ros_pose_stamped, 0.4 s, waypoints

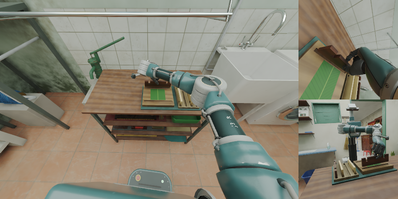R 696 7 101, 1 -47 -88, 100 1 1, 0, tips 21 38 125, 24 60 124, 5 34 76, -9 33 68, -19 34 61. Base. Camera 130 7 595, 62 7 -78, 12 -99 0
pose: {position: {x: 0.6958, y: 0.0069, z: 0.1005}, orientation: {x: 0.682, y: 0.691, z: -0.167, w: 0.173}}
gripper: {position: 0.0000}
thumb: {thumb_x: 0.0213, thumb_y: 0.0380, thumb_z: 0.1252}
index: {index_x: 0.0237, index_y: 0.0596, index_z: 0.1238}
middle: {middle_x: 0.0052, middle_y: 0.0343, middle_z: 0.0756}
ring: {ring_x: -0.0089, ring_y: 0.0328, ring_z: 0.0677}
little: {little_x: -0.0194, little_y: 0.0342, little_z: 0.0605}
base: {forward: 0.0000, left: 0.0000, turn_left: 0.000}

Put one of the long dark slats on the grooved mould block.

pose: {position: {x: 0.6967, y: 0.0069, z: 0.0867}, orientation: {x: 0.684, y: 0.687, z: -0.170, w: 0.175}}
thumb: {thumb_x: 0.0227, thumb_y: 0.0527, thumb_z: 0.1203}
index: {index_x: 0.0215, index_y: 0.0484, index_z: 0.1193}
middle: {middle_x: 0.0052, middle_y: 0.0343, middle_z: 0.0755}
ring: {ring_x: -0.0090, ring_y: 0.0328, ring_z: 0.0677}
little: {little_x: -0.0191, little_y: 0.0342, little_z: 0.0607}
